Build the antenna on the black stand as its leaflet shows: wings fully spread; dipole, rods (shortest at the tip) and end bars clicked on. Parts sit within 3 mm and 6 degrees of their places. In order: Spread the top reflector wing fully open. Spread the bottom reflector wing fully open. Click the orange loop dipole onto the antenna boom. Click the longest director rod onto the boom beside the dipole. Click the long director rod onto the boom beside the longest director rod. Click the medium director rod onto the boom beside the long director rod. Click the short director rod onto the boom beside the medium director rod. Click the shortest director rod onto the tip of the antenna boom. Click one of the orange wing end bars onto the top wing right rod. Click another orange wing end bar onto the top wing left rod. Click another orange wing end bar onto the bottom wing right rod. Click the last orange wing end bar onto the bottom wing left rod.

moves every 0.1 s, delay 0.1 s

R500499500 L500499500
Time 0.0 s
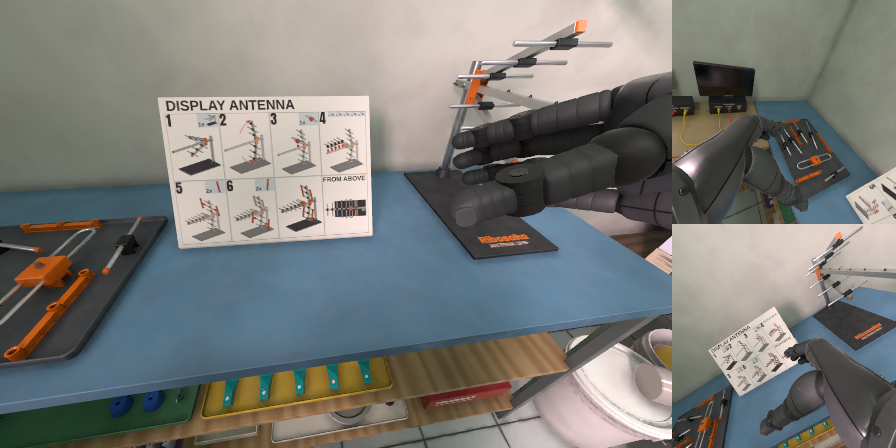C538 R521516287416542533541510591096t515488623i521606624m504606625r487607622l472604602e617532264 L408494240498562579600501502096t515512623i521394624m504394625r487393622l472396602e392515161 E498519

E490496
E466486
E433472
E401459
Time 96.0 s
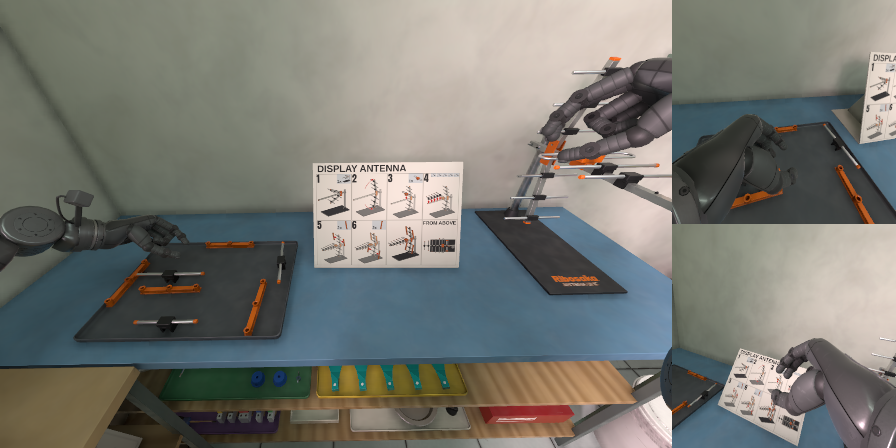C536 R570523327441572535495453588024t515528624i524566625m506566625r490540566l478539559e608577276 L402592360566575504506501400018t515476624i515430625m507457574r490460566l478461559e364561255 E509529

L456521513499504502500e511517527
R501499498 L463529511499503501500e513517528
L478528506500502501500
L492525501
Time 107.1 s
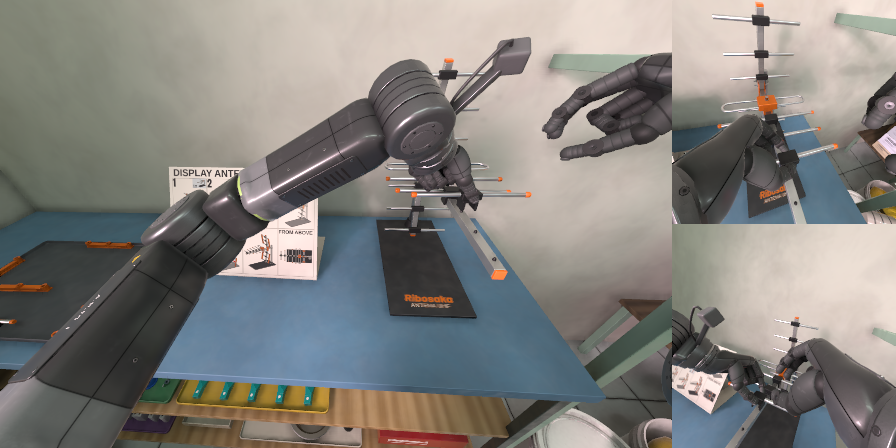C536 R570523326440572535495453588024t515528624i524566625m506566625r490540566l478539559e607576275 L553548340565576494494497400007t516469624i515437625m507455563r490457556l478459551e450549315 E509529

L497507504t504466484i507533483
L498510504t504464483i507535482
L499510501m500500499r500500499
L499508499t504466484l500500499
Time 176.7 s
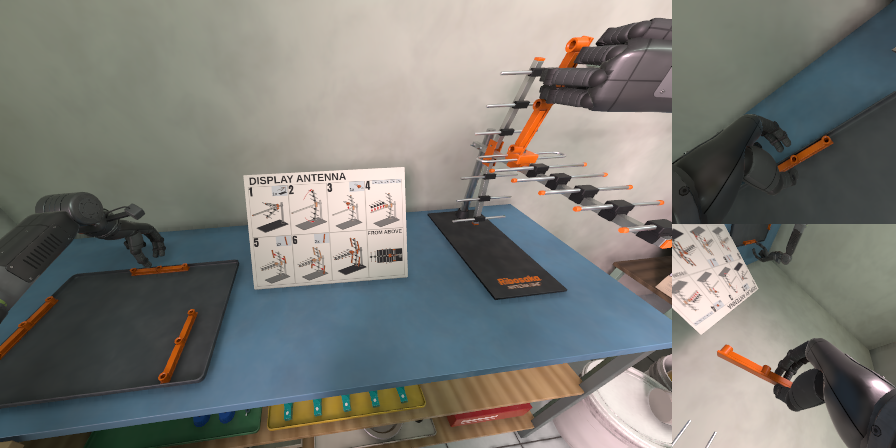C536 R574509344493500600400499493008t515536624i524559625m506559625r490542556l478541552e618573265 L370613373508599487510486401034t515478624i524429625m507429626r490459566l478461560e376571278 E509529

R501499498
hold
L500504499
L499512498500500501500
L499516498
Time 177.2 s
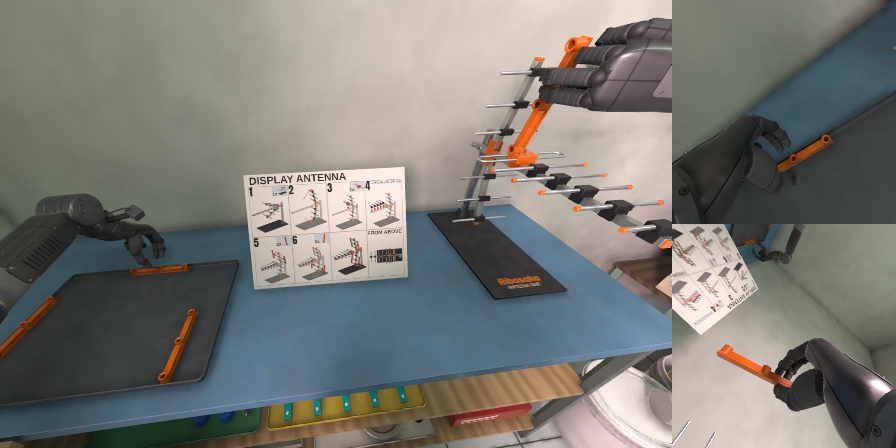C536 R574509344493500600400499493008t515536624i524559625m506559625r490542556l478541552e618573265 L370615373508599487510486401034t515478624i524429625m507429626r490459566l478461560e376571278 E509529

L499515498
L500509497
L501503495
L502499494
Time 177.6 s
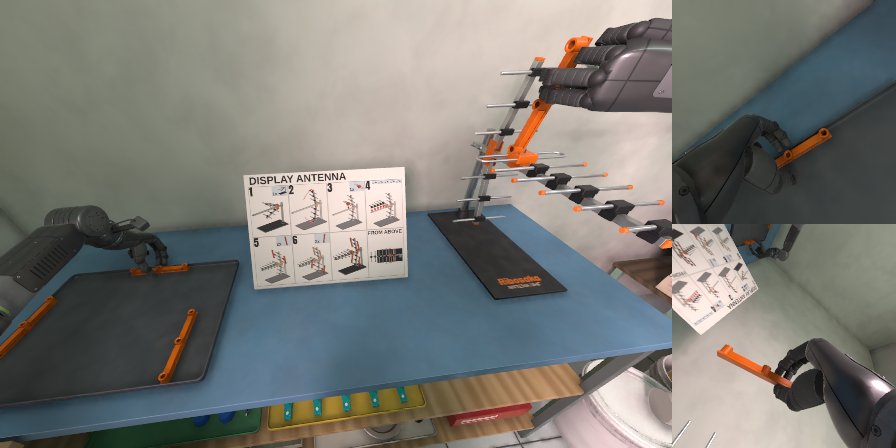C536 R574509344493500600400499493008t515536624i524559625m506559625r490542556l478541552e618573265 L370621372507599487510486401034t515478624i524429625m507429626r490459566l478461560e376573277 E509529

L502500493
L502500493
L501499492m500503499
L502498490m500505499
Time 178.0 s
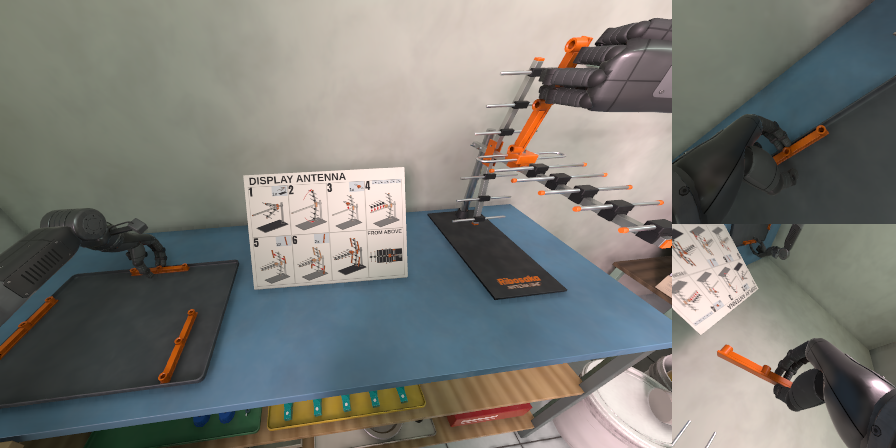C536 R574509344493500600400499493008t515536624i524559625m506559625r490542556l478541552e618573265 L370620370507599488510487401037t515478624i524429625m506423626r490459566l478461560e374573275 E509529

L502497488m500508498
L502496487m500511497
L502497487m499512497
L501495493m500504499
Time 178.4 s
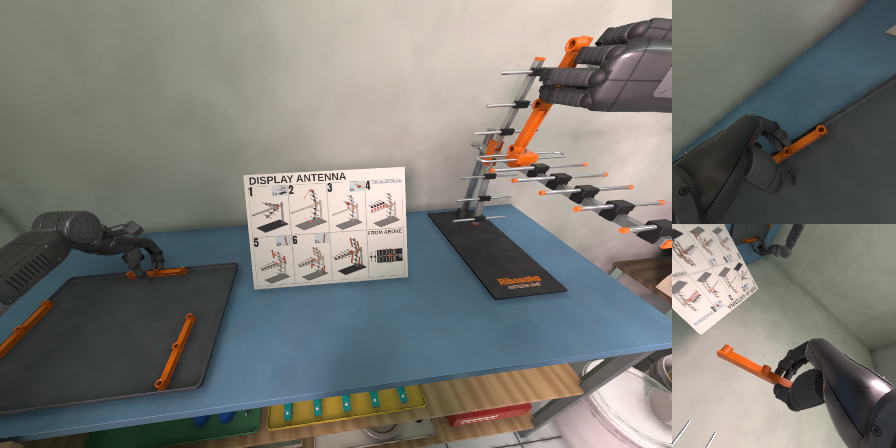C536 R574509343493500600400500493008t515536624i524559625m506559625r490542556l478541552e618573265 L370619366507599487510486401034t515478624i524429625m507430624r490459566l478461560e372572271 E509529

L502491505500500499500m500498501
L502490510
Lm500497501
L501497500
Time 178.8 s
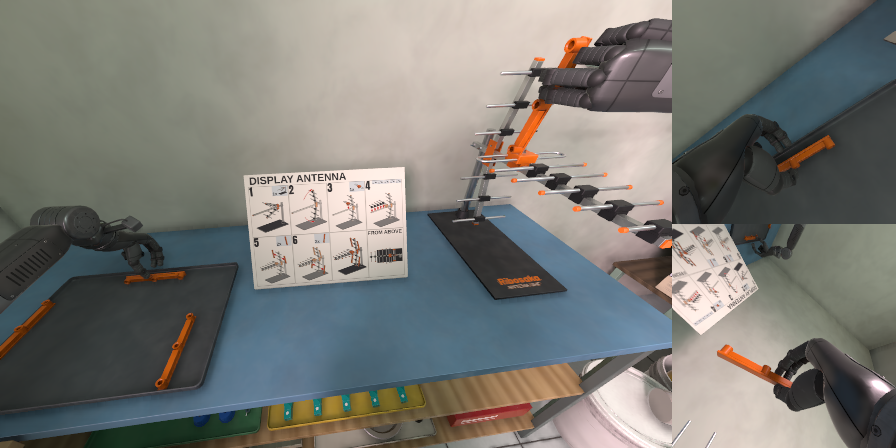C536 R574509344493500600400499493008t515536624i524559625m506559625r490542556l478541552e618573265 L371617368508599487510486401034t515478624i524429625m506430625r490459566l478461560e372571272 E509529

hold
hold
L500501487
L500504478500500501500
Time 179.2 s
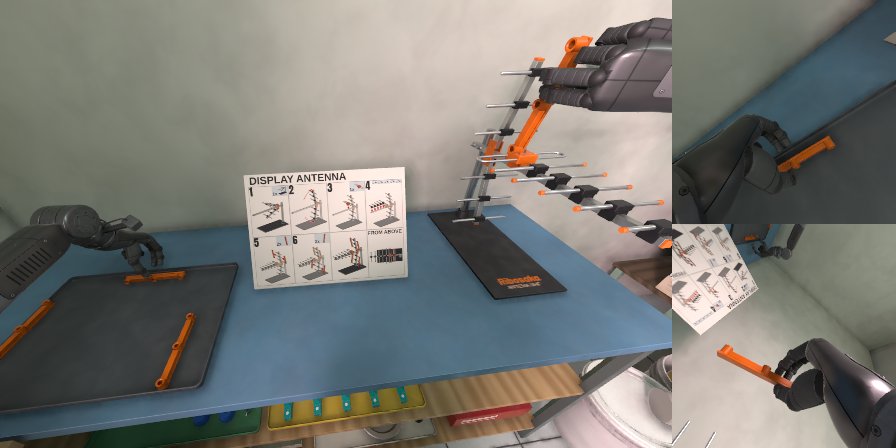C536 R574509344493500600400500493008t515536624i524559625m506559625r490542556l478541552e618573266 L371617367508599487510486401034t515478624i524429625m506429625r490459566l478461560e372571272 E509529

L499507483
L501509493
L501506499
Rt502515495i498492498m500494498r500501499l500500499 L501502499
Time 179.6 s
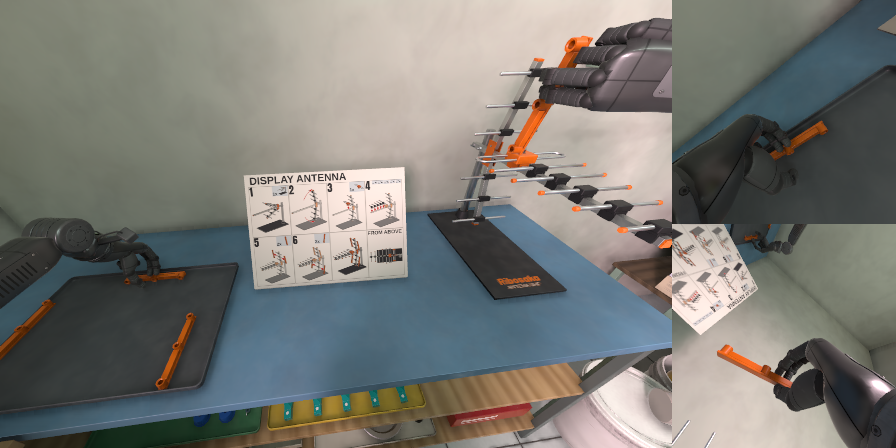C536 R574509344493500600400500493008t515536624i524559625m506559625r490542556l478541552e618573266 L370620362507599488510487401033t515478624i524430625m506429625r490459566l478461560e369570266 E509529

L502501496i500499501
L502500493
L501499492i500499501m500498501
L501500491m500499501
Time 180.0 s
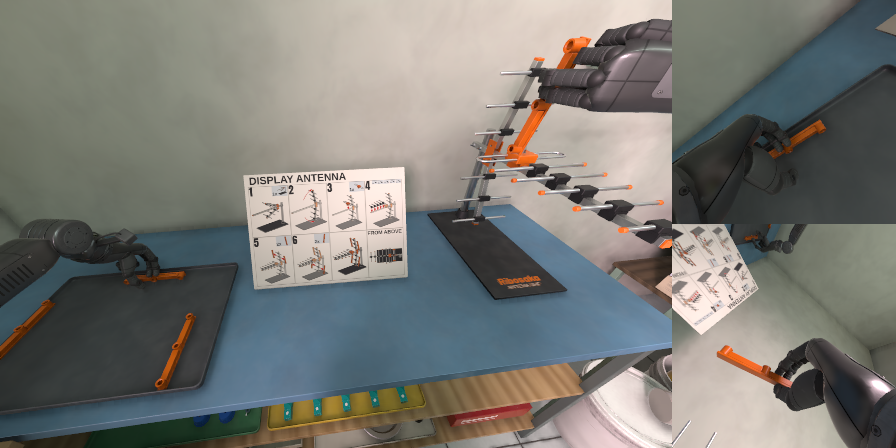C536 R574509344493500600400499493008t515536624i523559626m506560625r490543556l478541551e618573266 L371620360507599488510487401035t515478624i524428626m506428625r490459566l478461560e368568264 E509529

L501500492i499501500
L501500491m500501500
L501501491i499502499
L501501492
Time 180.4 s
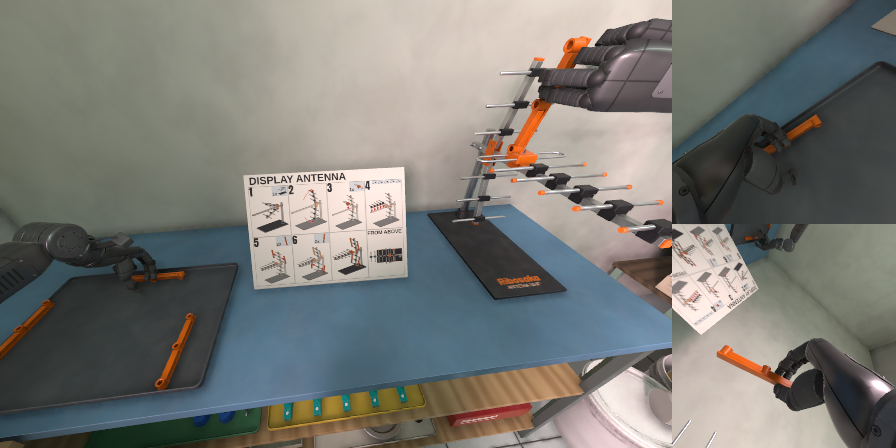C536 R574509344493500600400499493008t515536624i523559626m506560625r490543556l478541551e618573266 L371620357507599487510486401034t515478624i523428626m506428626r490459566l478461560e367567261 E509529

L501500492i501500500
L502501492
L502502492
L501500493
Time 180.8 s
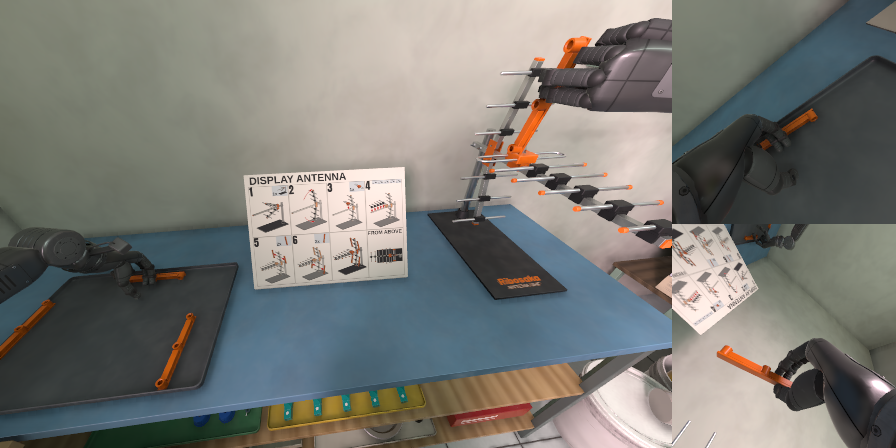C536 R574509344493500600400500493008t515536624i523559626m506560625r490543556l478541551e618573266 L371621354507599487510486401034t515478624i524429626m506429626r490459566l478461560e366565259 E509529

L501489498
L500479505
L500485517500500499500
L501495524
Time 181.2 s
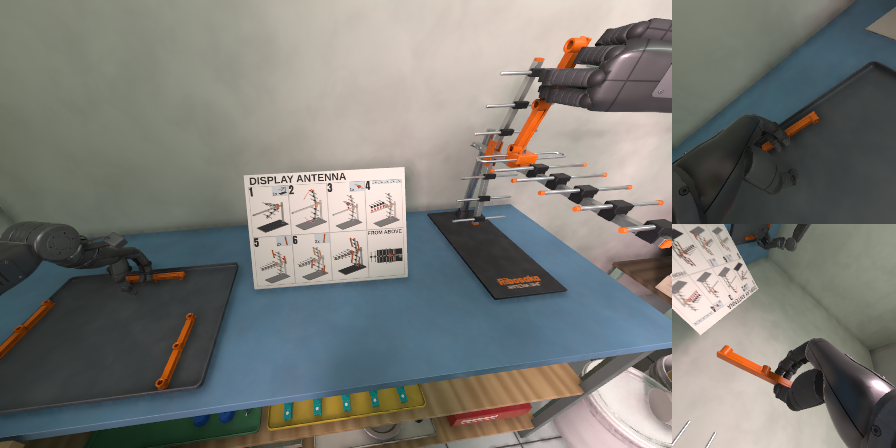C536 R574509344493500600400500493008t515536624i523559626m506560625r490543556l478541551e618573266 L371617355507599487510486401034t515478624i524429626m506429626r490459566l478461560e365564258 E509529

L501500517
hold
hold
hold
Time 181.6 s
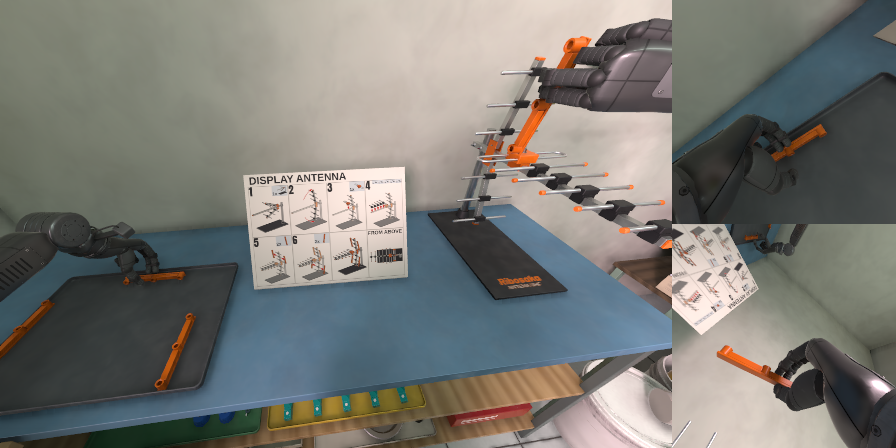C536 R574509344493500600400500493008t515536624i523559626m506560625r490543556l478541551e618573265 L371617361508599487510486401034t515478624i524429626m506429626r490459566l478461560e369569265 E509529

L500498507507500501500
L498499515513500502500
L498499516515500502500
L498499515515500502500e497496493
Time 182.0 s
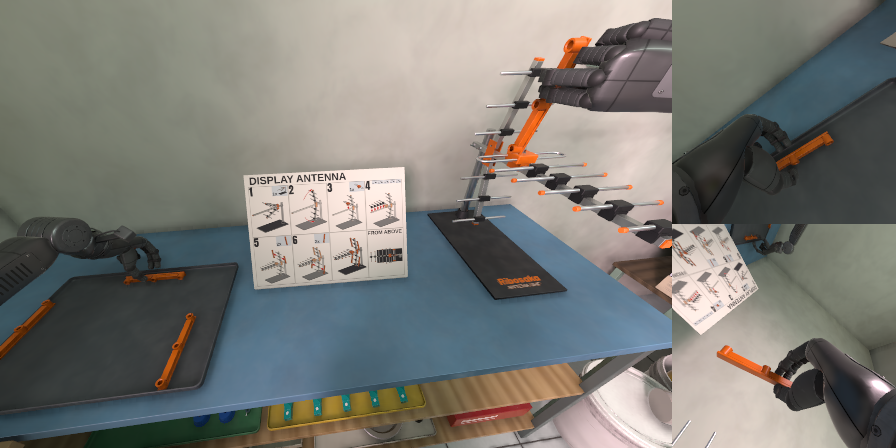C536 R574509344493500600400499493008t515536624i523559626m506560625r490543556l478541551e618573266 L370617366506600499510498401034t515478624i524429626m506429626r490459566l478461560e368569264 E509529

L498501513514500502500
L499503511512500502500
Rt502513495i498491496m499493496 L500508506
L501509502502500500500
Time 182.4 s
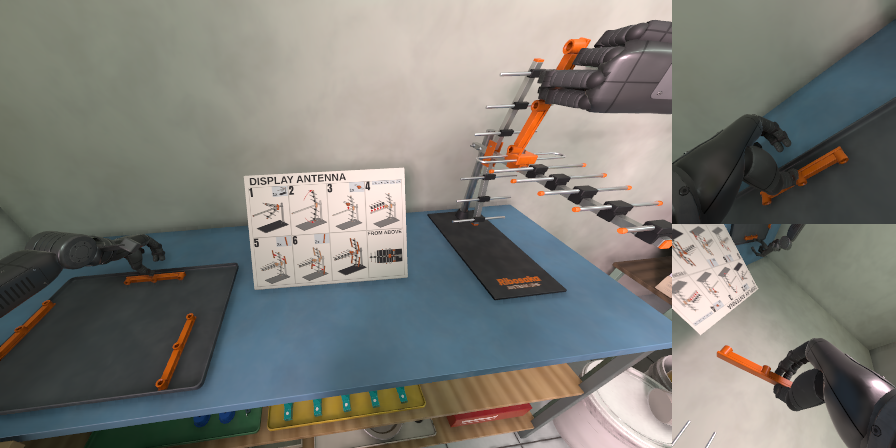C536 R574509344493500600400500493008t515536624i523559625m506560625r490543556l478541551e618573266 L370619372504598517510517402034t515478624i524429626m506429626r490459566l478461560e367569262 E509529

L501506499
Lt500499500
L501504496
L501503494
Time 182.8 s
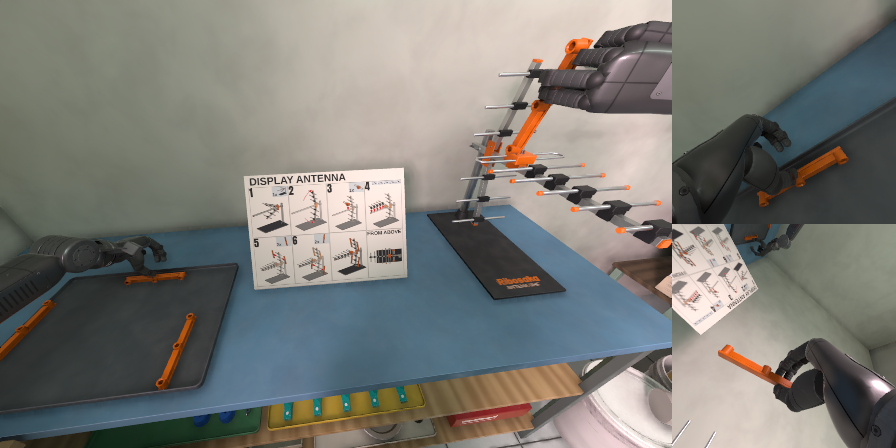C536 R574509344493500600400499493008t515535624i523558625m506559624r490543556l478541551e618573266 L369620373504598518510518402033t515477624i524429626m506429626r490459566l478461560e367570263 E509529

L501502493
Rt501515495m500495498 L501501492t500504501
L502501491t500506502
L501501490t499507502
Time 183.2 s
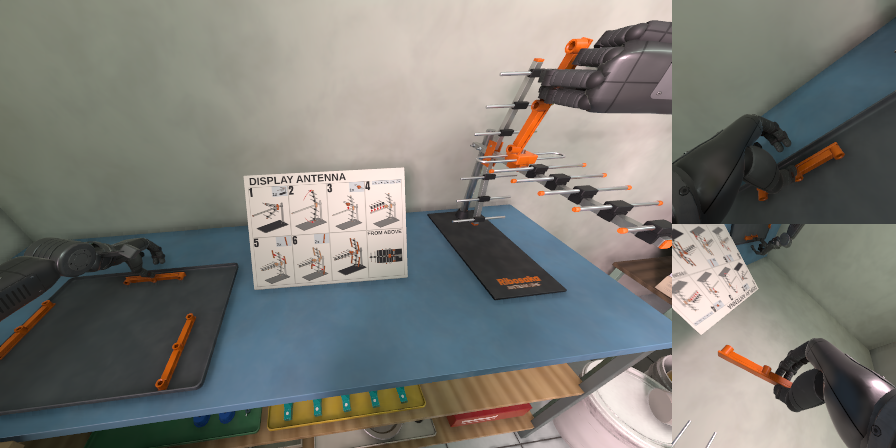C536 R574509344493500600400499493008t514536624i523558625m506559624r490543556l478541551e618573266 L370620370504598518510518402029t515473624i524429626m506429626r490459566l478461560e366567259 E509529

L501502491t499508502
L501504491t499508501
L501503492t500502500
L502501492t500498499
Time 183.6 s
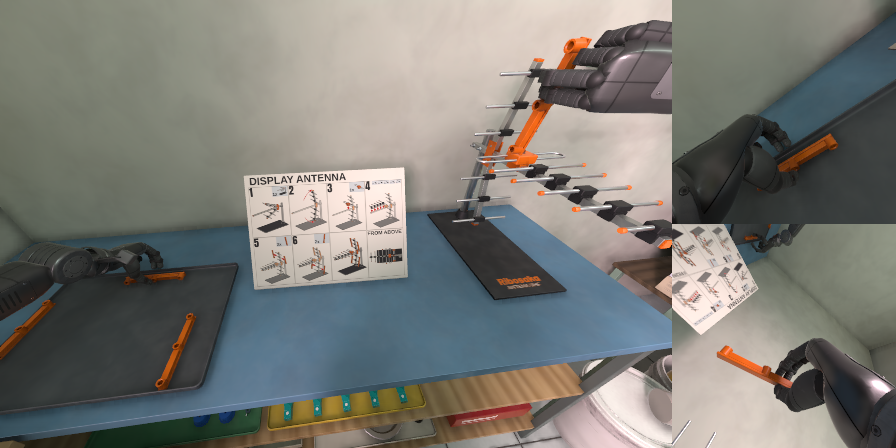C536 R574509344493500600400500493008t514536624i523558625m506559624r490543556l478541551e618573266 L370621367504598518510518402037t514481625i524429626m506429626r490459566l478461560e365565257 E509529

L501501492
L501500493
L501490495496500500500
L501480496492500499500
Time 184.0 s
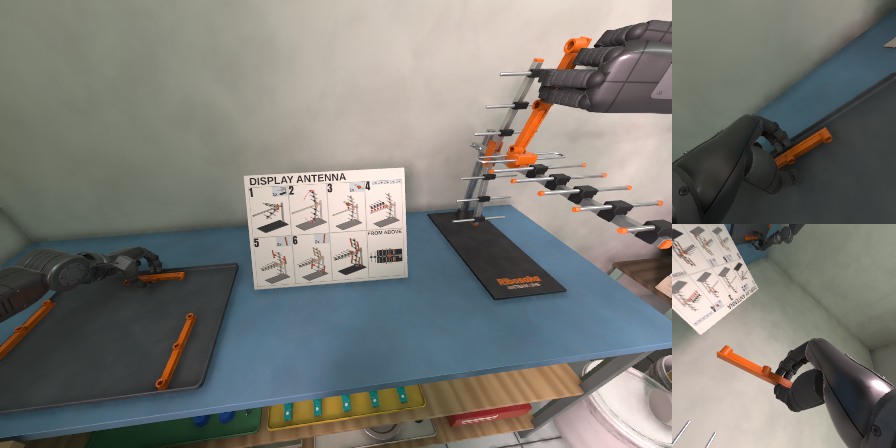C536 R574509344493500600400500493008t514536624i523558625m506559624r490543556l478541551e618573266 L370622364504598517510517402034t515478625i524429626m506429626r490459566l478461560e364563255 E509529

L502483497488500498500
L502493497485500498500
L503499497484500498500
L502499496485500498500
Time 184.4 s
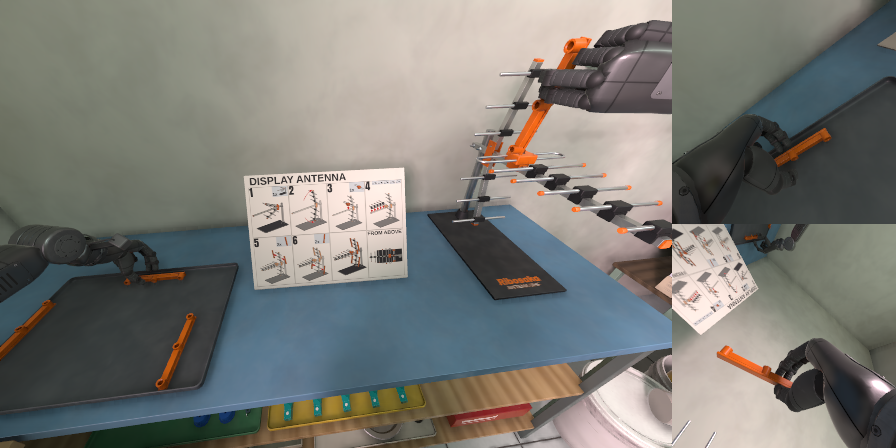C536 R574509344493500600400499493008t514536624i523558625m506559624r490543556l478541551e618573266 L371617362506600498510498401034t515478625i524429626m506429626r490459566l478461560e366566259 E509529

L502499497491500499500
hold
hold
Ri500493498m500494498 L500498498500500500500
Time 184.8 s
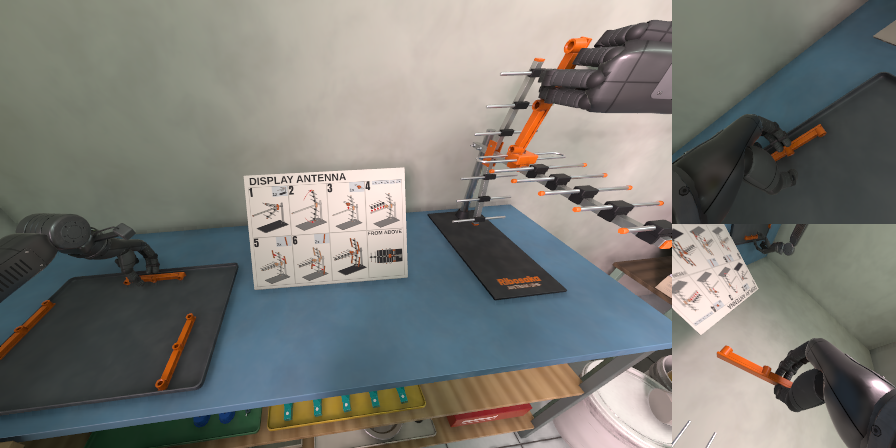C536 R574509344493500600400500493008t514536624i523558625m506559624r490543556l478541551e618573266 L371617361508599487510486401034t515478625i524429626m506429626r490459566l478461560e368569265 E509529

hold
L499498500501500500500t500497500i500504500m500503500
L490499504506499499500t501496499i499503499m500502499
L481499506511499499500t501491498i499505499m500505499r500500499l501500498
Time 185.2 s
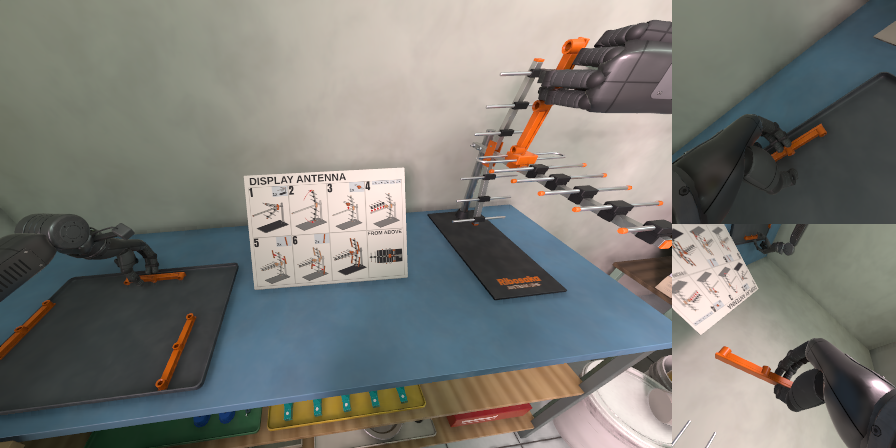C536 R574509344493500600400499493008t514536623i524559625m506560625r490543556l478541551e618573266 L371617361508599489510488401031t515477625i524431626m506430626r490459566l478461560e368569265 E509529

L480501506512499499500t500499500i500501500m500501500r500500501l501500500
L485504504509499499500t500495499i500503499m500503499r500500499l500500499
L492508502505500500500t499502501i500499500m500500501r500500501l500500501
Rt502513496i498492497m499492497 L498510500t500497500i500501500m500502500r500500499
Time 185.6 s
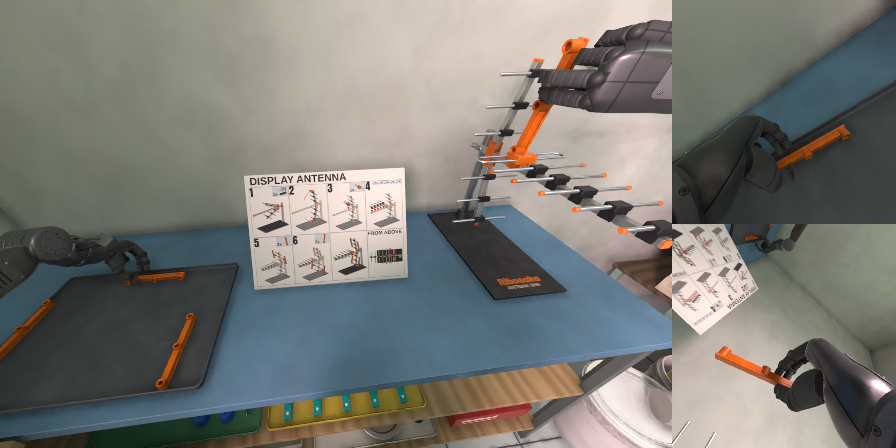C536 R574509344493500600400500493008t514536623i524559625m506560625r490543556l478541551e618573266 L363619365510599503511502401022t515471623i523434625m506433625r490460565l479461559e367568261 E509529

L501509499t500502501i500499501m500499501r500500501
L501507498t500499500i500501500m500502500
L501505498t500497500i500506500m500505500
L501503498t500496500i500504500
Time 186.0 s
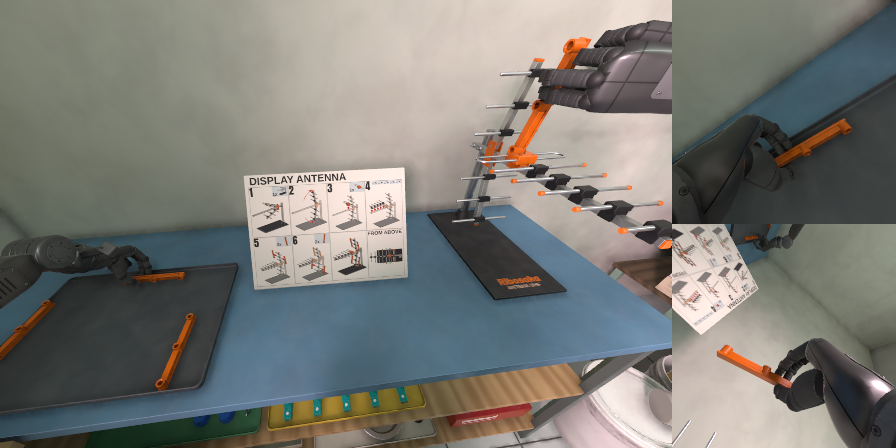C536 R574509344493500600400500493008t515535624i523558625m506559625r490543556l478541551e618573266 L363624365510599504511503401020t515471624i523435625m506436625r490460566l479461560e367569261 E509529

L501501498t500496500i500504500m500505500
Lt500497500i500504500m500505500
Lt500497500i500504500
Lt500497500i500503500
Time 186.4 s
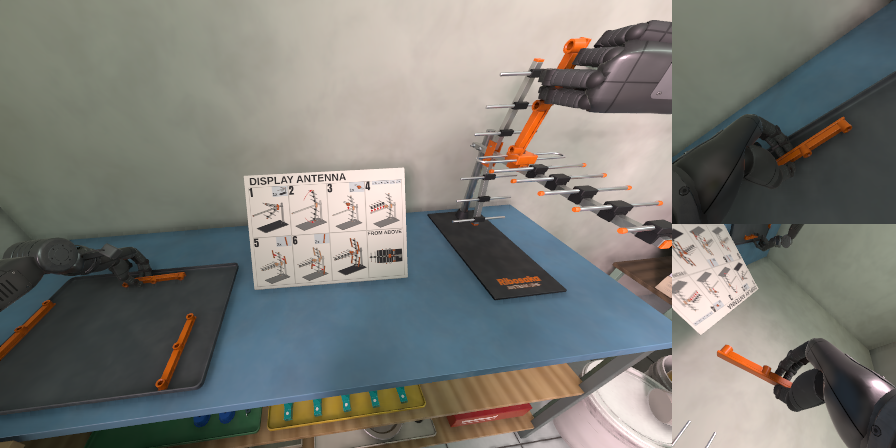C536 R574509344493500600400499493008t515535624i523558625m506559625r490543556l478541551e618573266 L363624364510599504511503401012t515467624i524440625m506441626r490460566l479461560e367569261 E509529

Lt500495498i500501499m500502498r500500499l500500499
L501499497t501489496i499504498m500505497r500500497l500500497
L502497489t501485494i499507497m499507496l501500497
L502495480t501486495r500500497
L503494476m499508497r500500497l501499498
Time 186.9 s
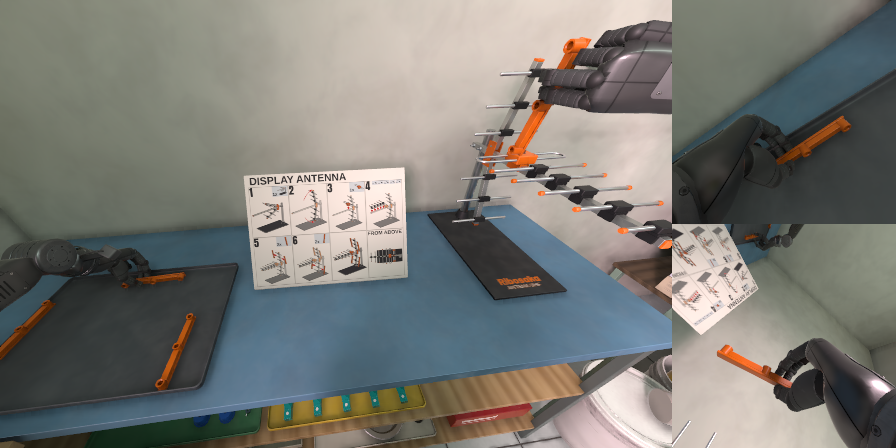C536 R574509344493500600400500493008t515535624i523558625m506559625r490543556l478541551e618573265 L363624362510599504511503401008t516465623i524441625m506442625r490460564l479461557e366568259 E509529

L504497475l501500498
L504500476r500500497l500500498
L503502478t501490497i499505498m500505498
L502501486t500497499i500502499m500502499r500499500l500499500
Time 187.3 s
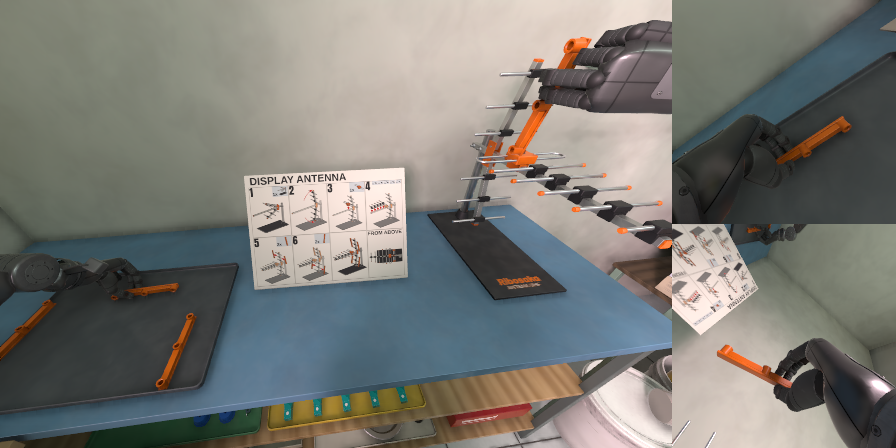C536 R574509344493500600400500493008t515535624i523558625m506559625r490543556l478541551e618573266 L364624351509599504511503401008t515465623i524441625m506442625r490460560l479460555e363554249 E509529

Lt500501500i500499500m500499500r500500502l500500501
Lt500501500i500498500m500499500
Lt500501500i500498500m500498500
Lt500502500i500497500m500497500
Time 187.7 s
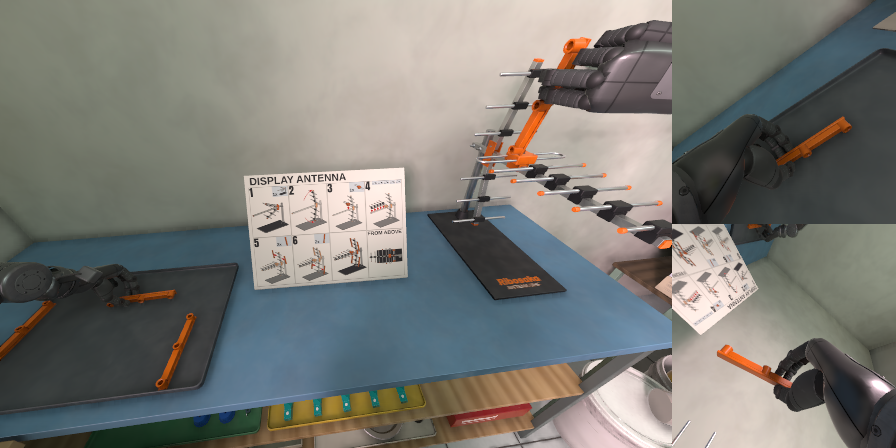C536 R574509344493500600400499493008t515535624i523558625m506559625r490543556l478541551e618573266 L364624349510599504511503401011t515467624i524439625m506441625r490460562l479460555e363553249 E509529

Lt500506500i500494500m500492500l501500501
Lt500509500i500491500m500488500r500500502l500500502
Li500493501m500491501
Lt500505501r500500502l500500502
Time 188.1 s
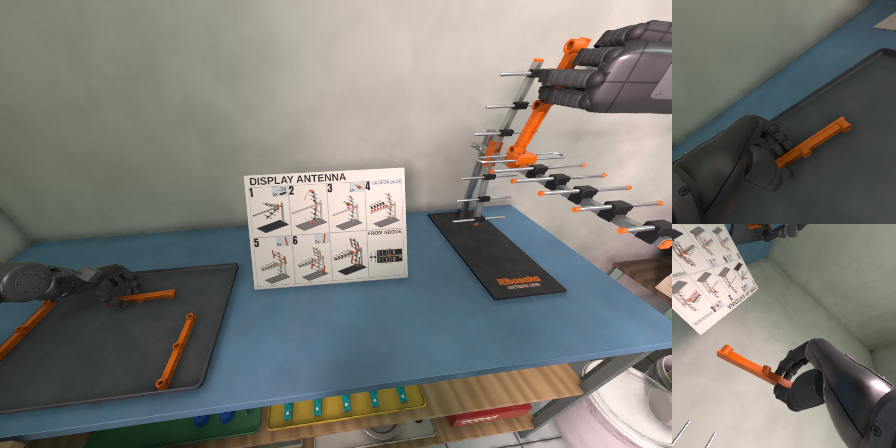C536 R574509344493500600400500493008t515535624i523558625m506559625r490543556l478541551e618573266 L364624349510599504511503401024t515472624i524433625m506433625r490460562l479460556e363553249 E509529

Lr500500502l500500502
Lr500500502
Lt500502500m501499500
hold
Lt500503500
hold
L501499499501500499500
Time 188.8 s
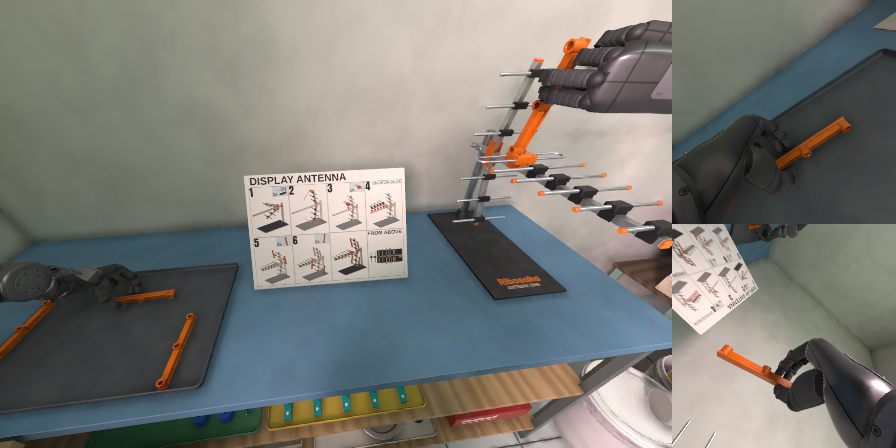C536 R574509344493500600400500493008t515535624i523558625m506559625r490543556l478541551e618573266 L364624349510599504511503401033t515477624i524429626m507428625r490460565l478460559e363553249 E509529

L500498500505501496500
L499497500508501493500
L499496500510501491500
L499496501510501491500
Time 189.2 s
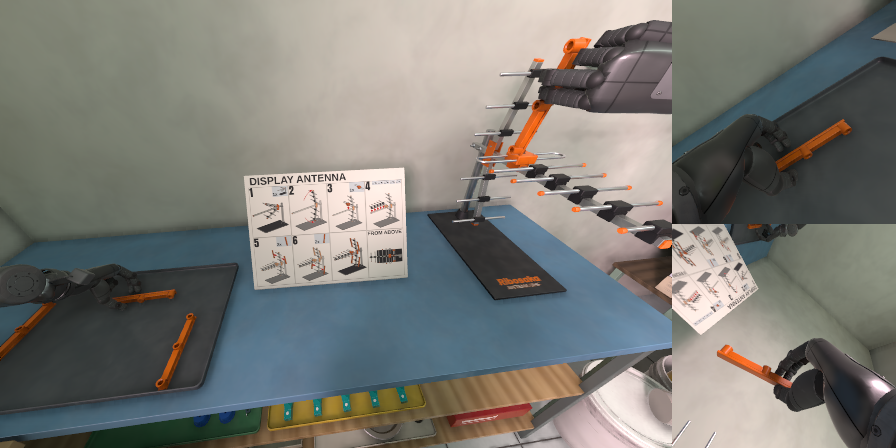C536 R574509344493500600400500493008t515535624i523558625m506559625r490543556l478541551e618573266 L364624349517598512510510401035t514479624i524429626m507428625r490460565l478460559e363551247 E509529

L498497503507500495500t501499500
L499497504
L501496505t500499500
L500494505t500499500
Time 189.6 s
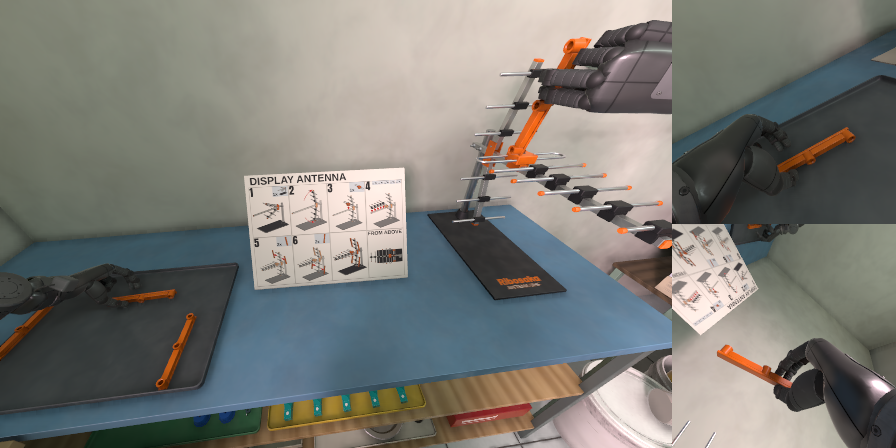C536 R574509344493500600400500493008t515535624i523558625m506559625r490543556l478541551e618573266 L364623351524595519511517402035t515479624i524429626m507428625r490460566l478460559e363552247 E509529

L500493506
L500494507
L500496508
L500495508
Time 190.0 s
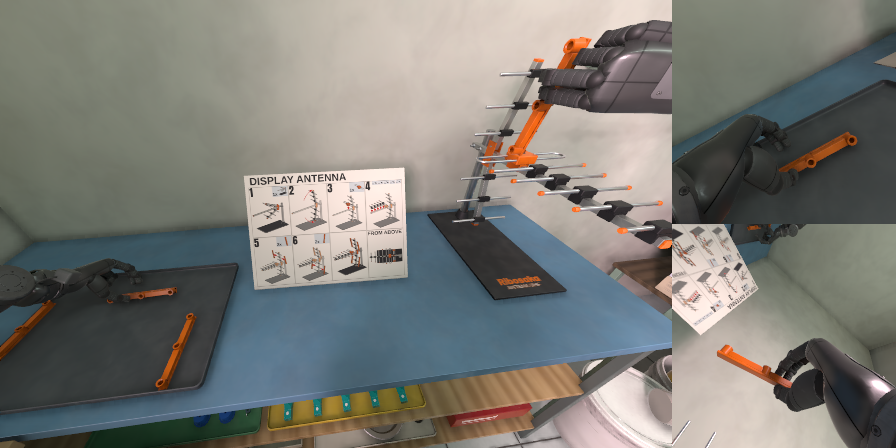C536 R574509344493500600400500493008t515535624i523558625m506559625r490543556l478541551e618573266 L364621354524595519511517402034t515478624i524429626m507428625r490460566l478460559e363554248 E509529

L504487505
L509480500
L518487496500500499500
L525499495501500498500
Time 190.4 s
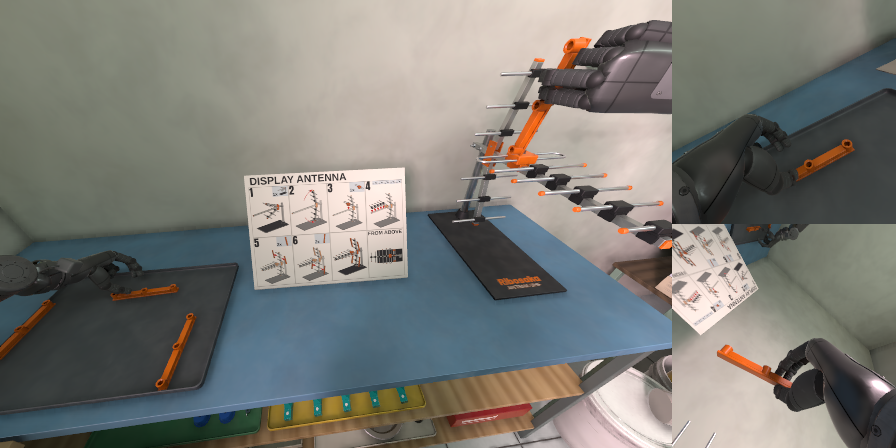C536 R574509344493500600400500493008t515535624i523558625m506559625r490543556l478541551e618573266 L366616356524595519511517402034t515478624i524429626m507428625r490460566l478460559e363553248 E509529

L518504496
hold
hold
hold
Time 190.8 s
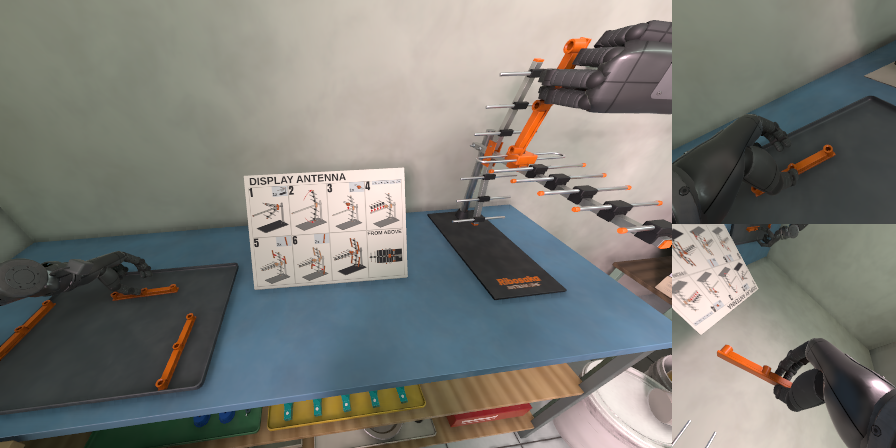C536 R574509344493500600400500493008t515535624i523558625m506559625r490543556l478541551e618573266 L372617355525595520511518402034t515478624i524429626m507428625r490460566l478460559e363552247 E509529

L500503499499498501500
L499506499499496502500
L500509500500497501500
L500509500
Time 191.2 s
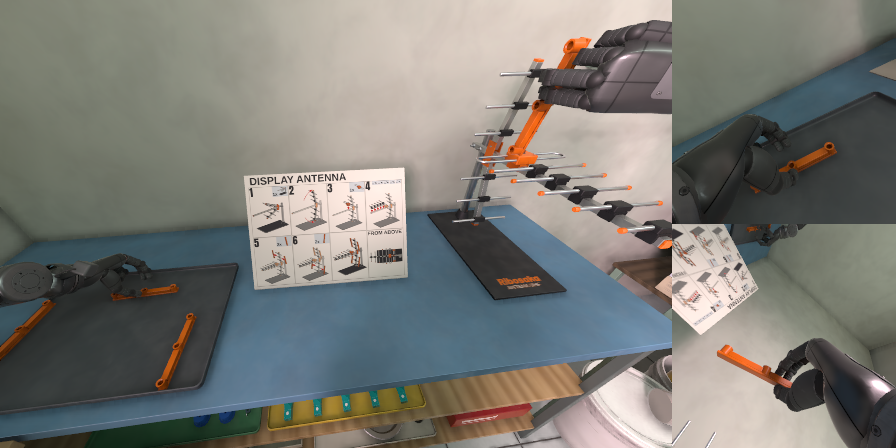C536 R574509344493500600400500493008t515535624i523558625m506559625r490543556l478541551e618573266 L371619355523595520514517402034t515478624i524429626m507428625r490460566l478460559e363552248 E509529

L500505501
L500500504
L500496505
L499494506
